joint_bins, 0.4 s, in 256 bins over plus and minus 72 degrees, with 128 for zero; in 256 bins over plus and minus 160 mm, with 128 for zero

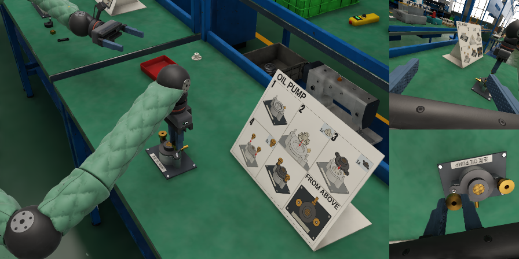R joints 91 55 -75 91 -90 106 -156, 831 -407 105, 0 0 -100, -21 98 0, 24. L joints 107 47 -102 117 10 -18 -86, 814 6 229, 65 -76 -7, -76 -65 5, 110. Torso joints 469. Camera 536 -1366 966, 27 73 -63, 94 -35 -1

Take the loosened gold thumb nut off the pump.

128 129 128 126 128 128 128 1 128 128 128 128 128 128 128 255 128
